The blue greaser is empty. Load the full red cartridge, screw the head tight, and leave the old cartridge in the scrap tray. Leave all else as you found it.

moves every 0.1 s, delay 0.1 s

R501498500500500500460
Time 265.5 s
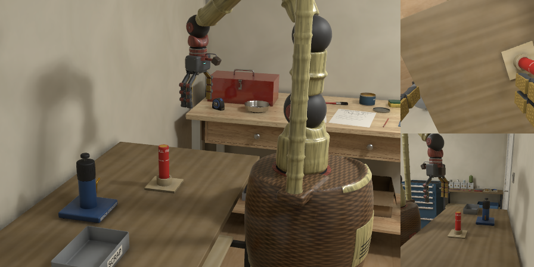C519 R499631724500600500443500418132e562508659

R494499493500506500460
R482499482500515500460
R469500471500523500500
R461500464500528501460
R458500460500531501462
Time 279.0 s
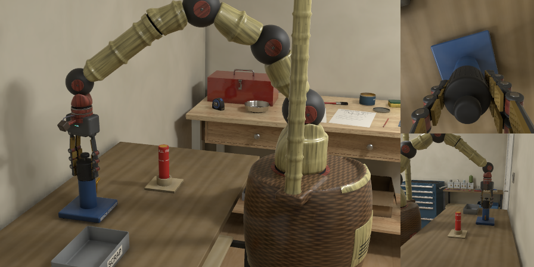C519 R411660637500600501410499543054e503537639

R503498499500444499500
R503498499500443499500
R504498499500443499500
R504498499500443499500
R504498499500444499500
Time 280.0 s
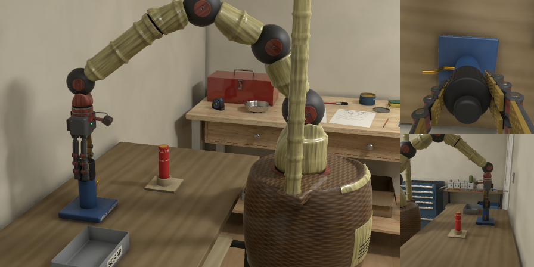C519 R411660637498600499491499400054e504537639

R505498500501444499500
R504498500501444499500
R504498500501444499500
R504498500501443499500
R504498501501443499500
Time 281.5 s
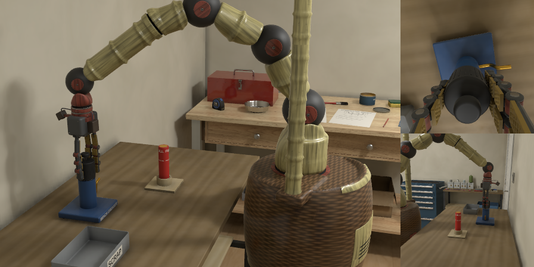C519 R411660637500600500534500594054e503537639

Re491503499
R501498501501502499500
R500499501501521500500
R501499500500541500500
R502498500500553500500
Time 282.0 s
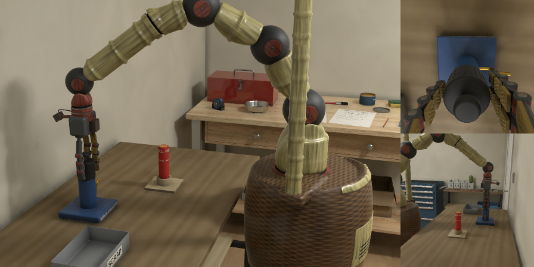C519 R412660637501600501529499596066e503537639

R502497500500556500500
R502498500500556501500
R501498500500556501500
R502498501500555500500
R501498501500555500500
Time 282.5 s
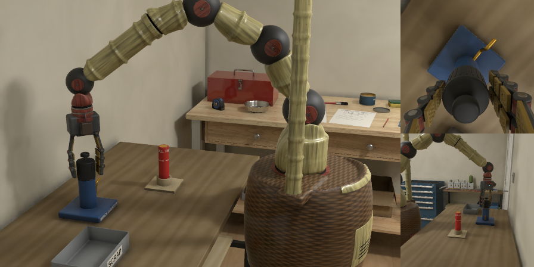C519 R412660637500600500595500532066e503537639

R501499500500555500500
R502498500501556500500
R502498500501556500500
R502498500500555501500
R502498500500555501500
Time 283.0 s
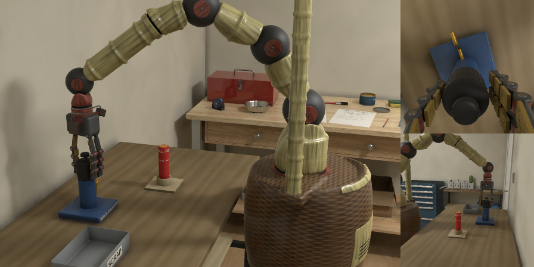C519 R412660637500600500580500440066e503537639

R502498501500555500500
R501498501500556500500
R501498500500556500500
R501498500500555500500
R502498500500555500500
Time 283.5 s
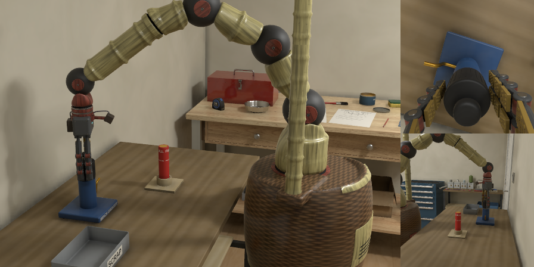C519 R412660637500600500496500400066e503537639

R502498501500555501500
R502498500500556501500
R502498500500556500500
R502498500500555500500
R501498501500555500500
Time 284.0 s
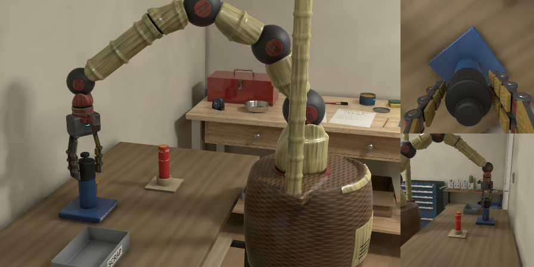C519 R412660637500600500416500446066e503537639

R501498500501555500500
R502498500501556500500
R502498500500552501480
R502498500500535501500
R502497501500516500500
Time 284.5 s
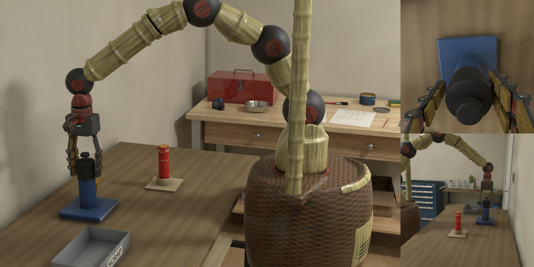C519 R412660637500600501407500538066e503537639

R501498500
hold
hold
hold
hold
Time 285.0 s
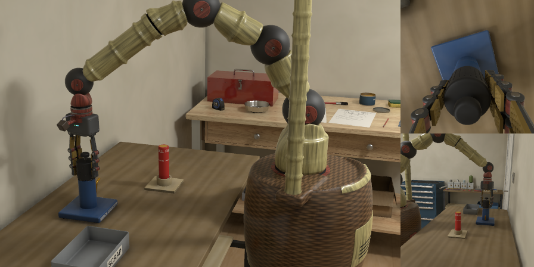C519 R411660637500600501414500550055e503537639

R503498500
hold
hold
R503498500500478500500
R503498500500457500500
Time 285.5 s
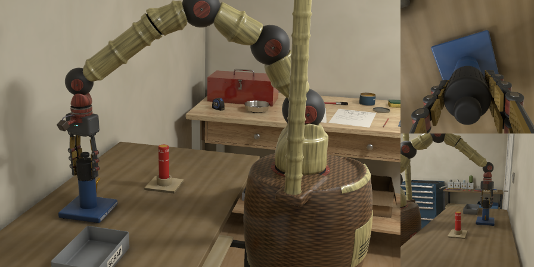C519 R411660637500600501414500550054e503537639

R503498500500445500500
R503498500500444500500
R503498500499443500500
R503498500499443500500
R503498499500444499500
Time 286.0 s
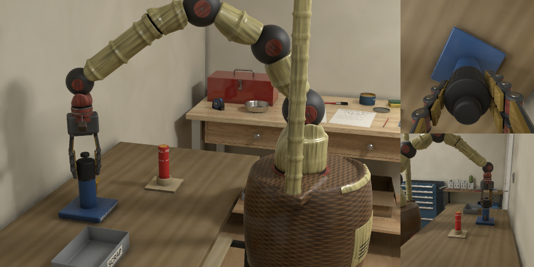C519 R411660637499600501405500468054e504537639

R504498499500444499500
R504498499500444499500
R504498500500443499500
R504498500500443499500
R504498500500444499500
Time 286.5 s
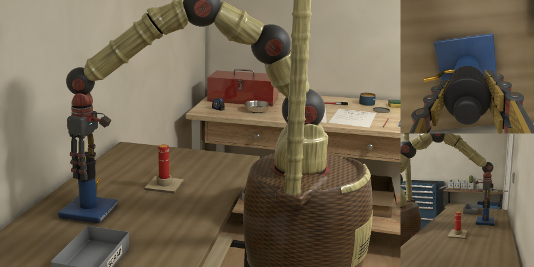C519 R411660637499600500472500404054e504537639

R504498500500444499500
R504498500500444499500
R504498500500443499500
R504498500500443499500
R504498500501444499500
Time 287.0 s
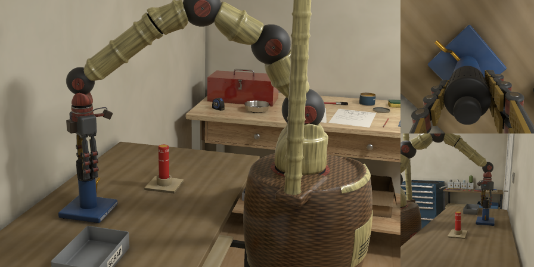C519 R411659637499600499563500423054e504537639

R504498500501444499500
R504498500501444499500
R504498500500443499500
R504498500500443499500
R504498500500444499500
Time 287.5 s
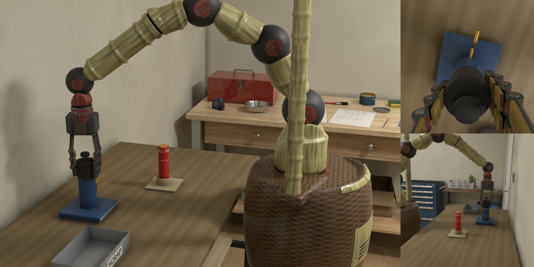C519 R411659637500600500600500508054e504537639

R504498501500444499500
R503498501500444499500
R503498501500443499500
R503498500501447499512
R503498500501464499500
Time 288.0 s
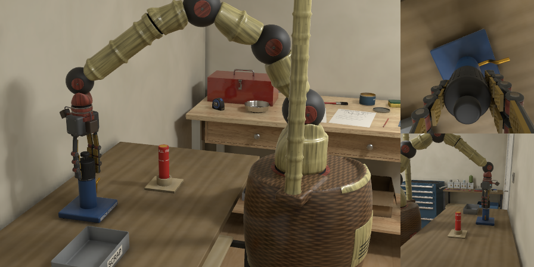C519 R411659637500600500550501587054e504537639

R503498500501483499500
hold
R502498500500503500500
R501498501500523500500
R501498501500544500500
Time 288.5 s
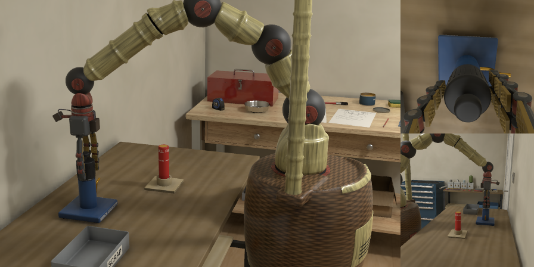C519 R412659637500600500521500598066e503537639

R501498501500557500500
R501498500500560500500
R502498500500560500500
R502498500501559501500
R502498500501559501500
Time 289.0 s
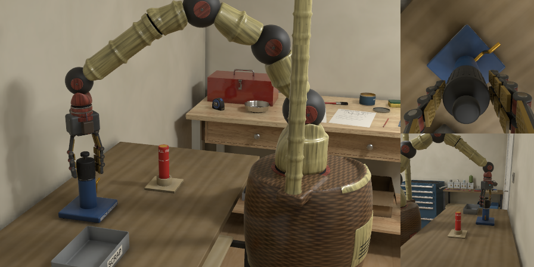C519 R412659637501600499590500544066e503537639

R501498500500559500500
R501498500500560500500
R501499501500560500500
R502498501500560500500
R502498501500559500500
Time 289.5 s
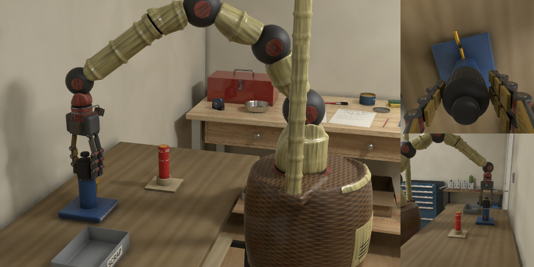C519 R412659637500600500584500445066e503537639

R502497500500559500500
R502498500501559501500
R502498500501560501500
R502498500500560500500
R501498500500560500500
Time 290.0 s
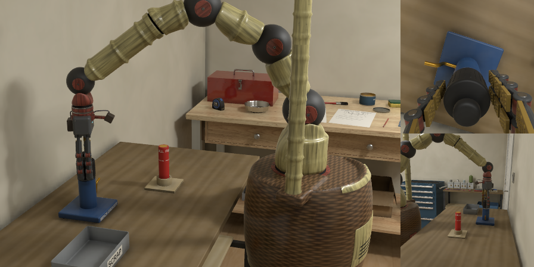C519 R412659637499600500496500400066e504537639

R501498501500556500480
R502499500500537500500
R502498500500516501500
R502498500500504501500
Re492501499
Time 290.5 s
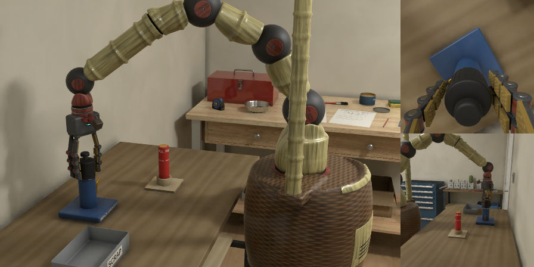C519 R412659637500600500429500430066e504537639

hold
R501498501500496500500
R502498501500476499500
R502498501500455499500
R502498501500443500500
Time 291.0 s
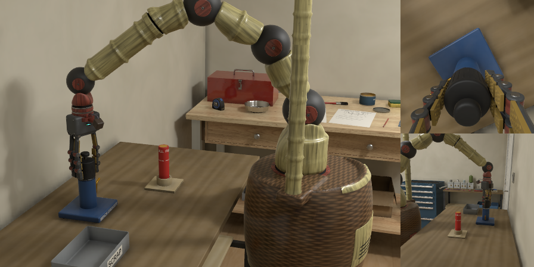C519 R412659637499600500436500423055e504536639

R502498501500440500500
R502497500500440500500
R502497500500440500500
R502497500500440500500
R502497499500440500500
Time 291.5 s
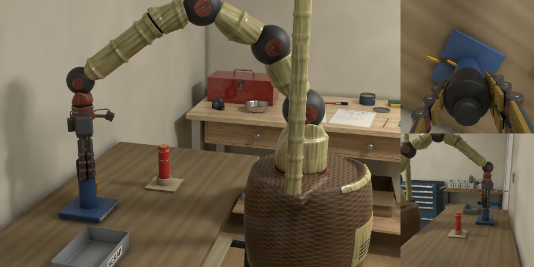C519 R412659637500600500532500405054e504536639

R502496499500440499500
R502496499500440499500
R502496499500440499500
R503496498499440500500
R503495498499440499500
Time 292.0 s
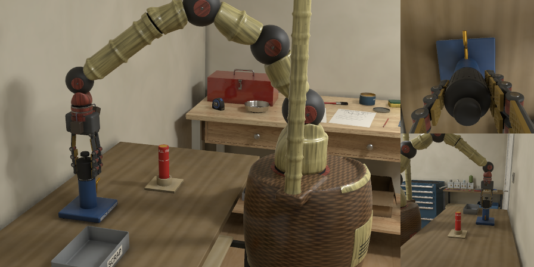C519 R411659637500600500598500480054e503537639

R504495498500440499500
R504495498500440499500
R504495498500440499500
R505495499500440498500
R504497499500444499500
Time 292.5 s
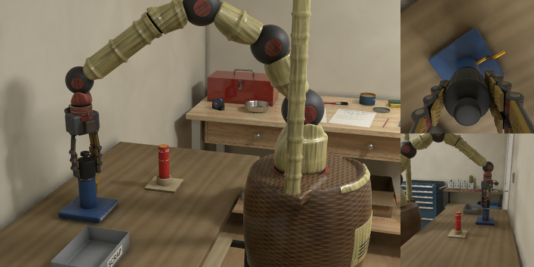C519 R411658637500600501567500575054e504536639

R504498500499463499500
hold
hold
R504498500500500499500
hold
R504494500
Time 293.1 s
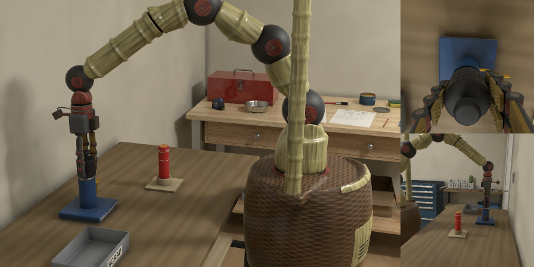C519 R411658637500600500519500598054e504536639

R504485500500501499500
R504471500
R502457500
R507454500500501500500
R518461501500502500500
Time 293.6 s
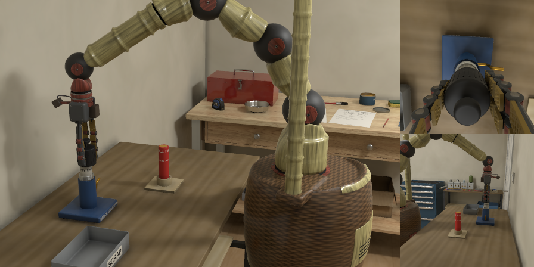C519 R412646637500600500519500598054e507532639

R534475502500503500500
R548485503500504500500
R557493503500504499500
R557496503500504499500
R550502503500503499500
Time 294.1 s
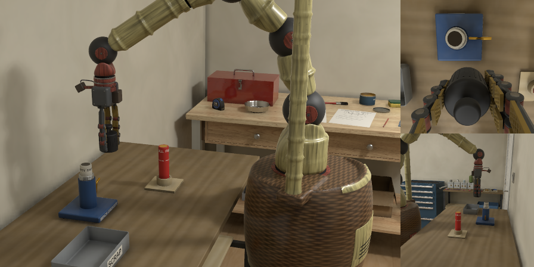C519 R432637638500600500525500597054e524520639

R541511503500503499500
R531525502
R523538501500502499500
R516548501
R509554501500501500500
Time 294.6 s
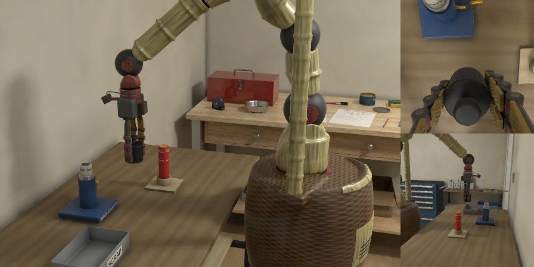C519 R449649638501600500529500596054e534517640

R505556500
R503557500
R502555500
R502552500
R502543500
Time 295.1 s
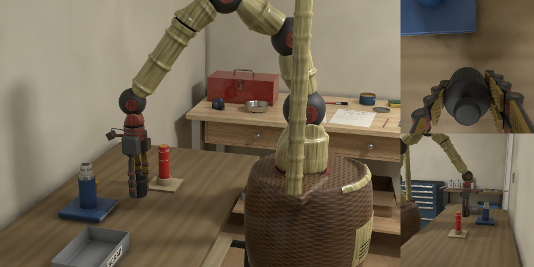C519 R450678638501600500529499596054e520528639

R501529500500501501500
R501515501500501501518
R501505501
hold
hold
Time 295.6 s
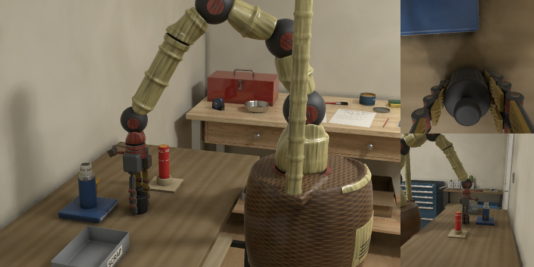C519 R450690639500600500530500595054e512535639

R501500500
hold
hold
hold
hold
R502481501
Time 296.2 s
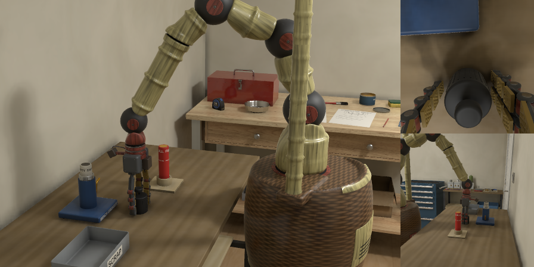C519 R450690638501600500530499595072e512536639

R501464501
R500446500
R501442500
R499439500
R495442500
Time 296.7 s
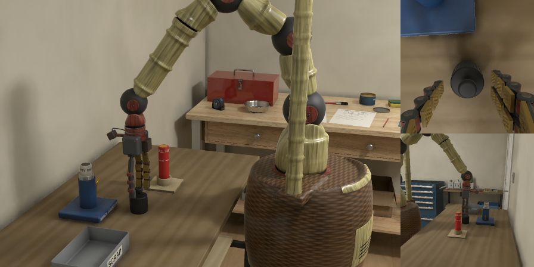C519 R450673638500600500530500595072e522526639

R490448500
R486456500
R480466499
R475475499
R467485498
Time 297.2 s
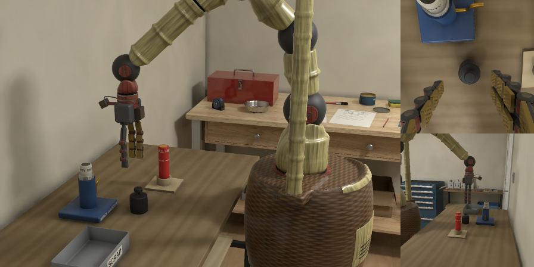C519 R444649638500600500530500595072e530519640

R460492498
R452498498
R447498498
R451498498
R460498498
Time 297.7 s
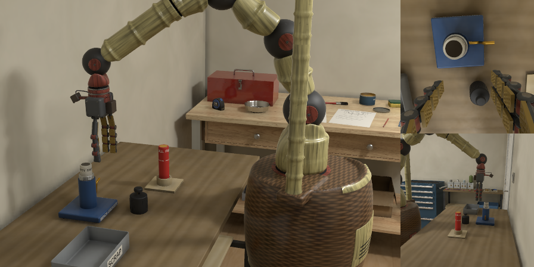C519 R423645637502600500530499595072e515527639

R478498499
hold
hold
R503497500
hold
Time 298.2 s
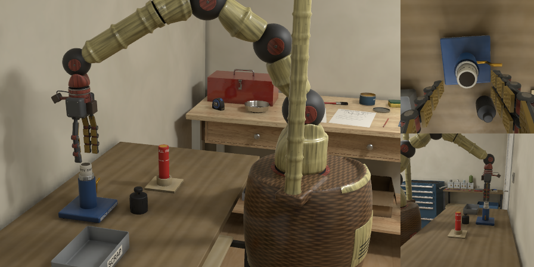C519 R411645637501600500530499595072e508532639

hold
hold
R500499500
hold
hold
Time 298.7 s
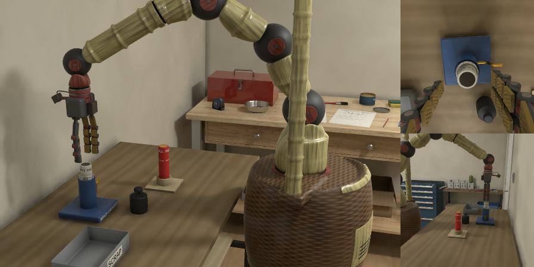C519 R411645637501600500530500595072e507532639

hold
R502512501
R503526501500500500478
R503532500
R502523500
R502511500
